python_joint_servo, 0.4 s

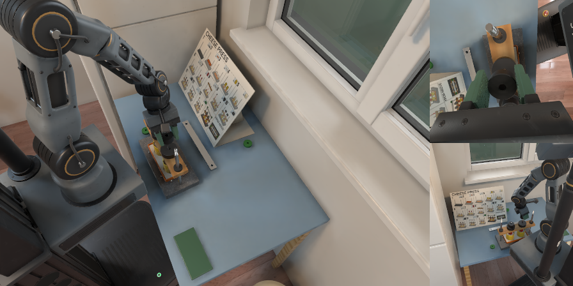R joints -6 8 142 -30 41 134, 322 -34 232, -8 -34 -94, -97 23 -1, 41. Torso joints 572. Base. Camera 44 -526 965, 42 41 -81, 74 -68 3
arm.servo_j([-0.107, 0.134, 2.482, -0.525, 0.715, 2.347])
arm.gripper.move(0.041)
torso.move(0.572)
base.move(0.000, 0.000, 0.000)

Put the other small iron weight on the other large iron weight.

arm.servo_j([-0.103, 0.147, 2.484, -0.527, 0.705, 2.351])
arm.gripper.move(0.031)
